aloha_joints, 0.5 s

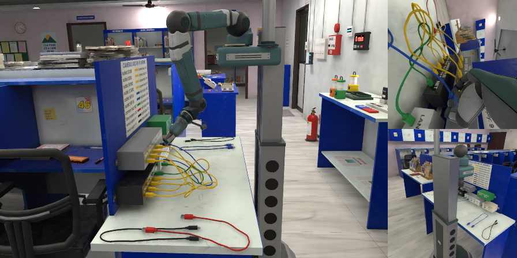R joints -44 84 116 -76 -46, 375 283 147, 61 -2 -80, 18 98 11, 4, tips 14 33 107, 18 58 109, 6 45 63. Torso joints 974. Base. Camera 125 1575 546, 9 -97 -24, -100 -9 -3
[-0.766, 1.472, 2.032, -1.330, -0.810, 0.04, 0.014, 0.033, 0.107, 0.018, 0.058, 0.109, 0.006, 0.045, 0.063, 0.974, 0.000, 0.000, 0.000]

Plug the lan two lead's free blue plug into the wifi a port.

[-0.733, 1.465, 2.019, -1.311, -0.809, 0.00, 0.016, 0.040, 0.103, 0.020, 0.048, 0.102, 0.006, 0.045, 0.062, 0.974, 0.000, 0.000, 0.000]
